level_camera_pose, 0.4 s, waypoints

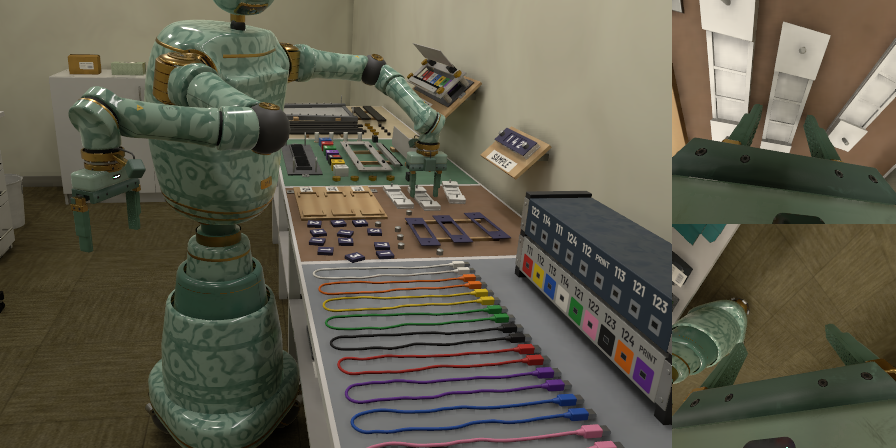R -385 398 1009, 0 100 0, -38 0 -92, 110. L 278 533 1744, 0 100 0, 99 0 14, 59. Base. Camera 557, 1 34 94, 100 -3 0
R404600502500600500462500408110 L569633686500600500599500514059 B500500500

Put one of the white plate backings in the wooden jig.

L569636686500600500599500514059
